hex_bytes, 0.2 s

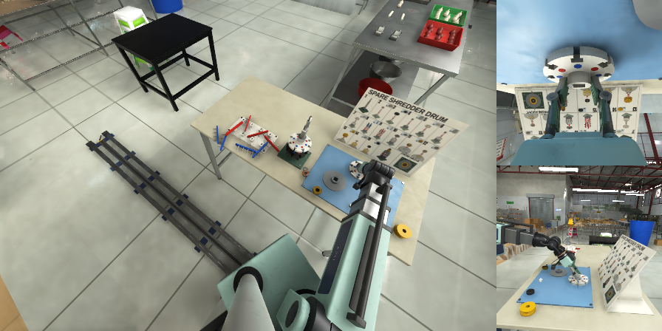R 589 747 401, 38 79 49, -79 0 61, 39. Base. Camera 782, 0 87 49, 100 0 0

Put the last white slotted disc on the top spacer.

74B8396F7800800800B18800800800
